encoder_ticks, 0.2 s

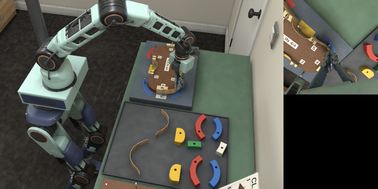R joints 3 43 30 93 -27 51 -21, 543 159 86, 0 -1 -100, 85 -53 1, 1. Torso joints 407. Base. Camera 578 -859 1150, -14 65 -75, 98 20 0
2084,2541,2385,3105,1742,2628,1812,1,407,0,0,2048

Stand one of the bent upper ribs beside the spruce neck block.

2081,2544,2382,3109,1740,2619,1816,0,407,0,0,2048
